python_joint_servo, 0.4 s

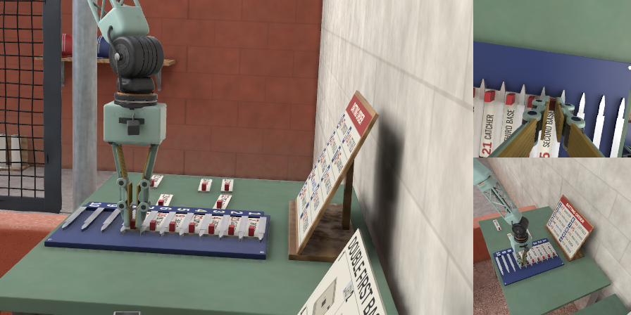R joints 36 48 97 -1 34 -125, 691 -483 47, 0 -1 -100, -100 0 0, 11. Torso joints 143. Camera 1005 -2039 489, -6 98 -19, 100 7 4
arm.servo_j([0.628, 0.844, 1.700, -0.011, 0.593, -2.190])
arm.gripper.move(0.011)
torso.move(0.143)

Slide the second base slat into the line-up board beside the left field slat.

arm.servo_j([0.629, 0.847, 1.693, -0.008, 0.605, -2.193])
arm.gripper.move(0.030)
